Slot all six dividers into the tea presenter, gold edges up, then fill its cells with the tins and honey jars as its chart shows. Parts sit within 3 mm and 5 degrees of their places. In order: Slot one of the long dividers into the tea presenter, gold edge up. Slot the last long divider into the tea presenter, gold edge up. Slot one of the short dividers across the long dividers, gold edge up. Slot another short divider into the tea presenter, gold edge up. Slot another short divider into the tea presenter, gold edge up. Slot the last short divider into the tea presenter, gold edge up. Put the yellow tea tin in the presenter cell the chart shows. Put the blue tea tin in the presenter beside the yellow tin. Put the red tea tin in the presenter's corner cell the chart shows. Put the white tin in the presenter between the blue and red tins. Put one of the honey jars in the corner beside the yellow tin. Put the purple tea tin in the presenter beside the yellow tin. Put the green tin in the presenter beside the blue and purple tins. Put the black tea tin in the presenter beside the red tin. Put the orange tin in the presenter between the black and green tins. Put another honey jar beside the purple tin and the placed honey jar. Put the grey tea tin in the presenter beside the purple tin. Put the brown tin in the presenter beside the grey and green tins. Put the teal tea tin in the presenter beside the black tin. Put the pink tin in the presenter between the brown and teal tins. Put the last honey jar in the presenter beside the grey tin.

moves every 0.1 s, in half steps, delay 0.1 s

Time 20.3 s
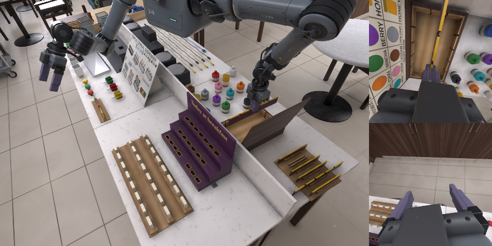C547 R358630433454576454429500570094e392637525 L572692443500600501454499589003e588566393

L478580526
L488564516500498500500
L497544506500494500500
L500522500
hold
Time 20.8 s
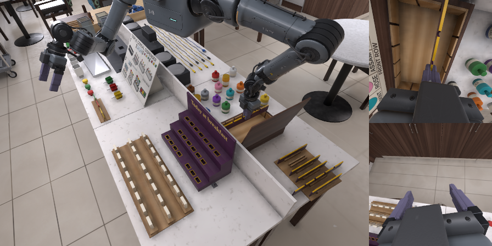C547 R358630433454576454429500570094e392637525 L569707447499600500452499588003e592581398

L500500500
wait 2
L500500500500504500500
L498500501500506500500
L498506501
L500510500
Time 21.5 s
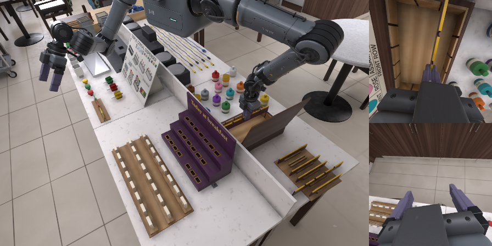C547 R358630433454576454429500570094e392637525 L568708447500600500454499589003e592582398

L500508500500498500500
L500506500500496500500
hold
hold
hold
L502492499499502498500
